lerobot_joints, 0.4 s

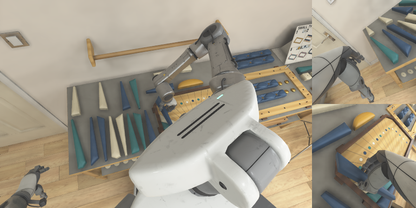R joints 60 66 -103 114 -118 65 2, 379 -310 907, 13 37 -92, -32 -86 -39, 24, tips 15 30 133, 25 71 135, 7 70 135, -11 70 131. L joints 29 88 -79 118 9 -18 70, 481 398 974, 0 0 -100, -91 42 0, 104, tips 9 10 133, 25 -112 135, 6 -113 135, -11 -113 131. Torso joints 912. Base. Camera 108 93 1839, 31 -37 -88, -71 -70 4
{"right_j1.pos": 60.4, "right_j2.pos": 66.2, "right_j3.pos": -102.9, "right_j4.pos": 114.2, "right_j5.pos": -118.2, "right_j6.pos": 65.4, "right_j7.pos": 1.5, "right_grip.pos": 24, "right_thumb_x.pos": 15.2, "right_thumb_y.pos": 29.6, "right_thumb_z.pos": 133.4, "right_index_x.pos": 24.7, "right_index_y.pos": 70.9, "right_index_z.pos": 134.6, "right_middle_x.pos": 6.7, "right_middle_y.pos": 69.7, "right_middle_z.pos": 135.2, "right_ring_x.pos": -11.1, "right_ring_y.pos": 69.6, "right_ring_z.pos": 131.1, "left_j1.pos": 29.2, "left_j2.pos": 88.1, "left_j3.pos": -78.7, "left_j4.pos": 117.9, "left_j5.pos": 8.6, "left_j6.pos": -18.2, "left_j7.pos": 69.7, "left_grip.pos": 100, "left_thumb_x.pos": 8.8, "left_thumb_y.pos": 9.9, "left_thumb_z.pos": 133.1, "left_index_x.pos": 24.9, "left_index_y.pos": -112.4, "left_index_z.pos": 134.9, "left_middle_x.pos": 6.5, "left_middle_y.pos": -112.6, "left_middle_z.pos": 135.3, "left_ring_x.pos": -11.4, "left_ring_y.pos": -113.2, "left_ring_z.pos": 131.3, "t1.pos": 912.0, "forward.pos": 0.0, "left.pos": 0.0, "turn_left.pos": 0.0}

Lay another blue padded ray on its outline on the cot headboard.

{"right_j1.pos": 61.8, "right_j2.pos": 72.8, "right_j3.pos": -110.5, "right_j4.pos": 121.1, "right_j5.pos": -130.0, "right_j6.pos": 57.3, "right_j7.pos": -19.0, "right_grip.pos": 9, "right_thumb_x.pos": 13.7, "right_thumb_y.pos": 45.6, "right_thumb_z.pos": 128.6, "right_index_x.pos": 24.1, "right_index_y.pos": 63.6, "right_index_z.pos": 132.6, "right_middle_x.pos": 6.6, "right_middle_y.pos": 62.4, "right_middle_z.pos": 132.2, "right_ring_x.pos": -11.1, "right_ring_y.pos": 67.6, "right_ring_z.pos": 131.1, "left_j1.pos": 29.4, "left_j2.pos": 88.2, "left_j3.pos": -78.9, "left_j4.pos": 118.1, "left_j5.pos": 8.9, "left_j6.pos": -18.3, "left_j7.pos": 69.6, "left_grip.pos": 100, "left_thumb_x.pos": 8.8, "left_thumb_y.pos": 9.9, "left_thumb_z.pos": 133.1, "left_index_x.pos": 24.9, "left_index_y.pos": -112.5, "left_index_z.pos": 134.8, "left_middle_x.pos": 6.5, "left_middle_y.pos": -112.5, "left_middle_z.pos": 135.3, "left_ring_x.pos": -11.4, "left_ring_y.pos": -113.2, "left_ring_z.pos": 131.3, "t1.pos": 910.8, "forward.pos": 0.1, "left.pos": 0.2, "turn_left.pos": 0.0}
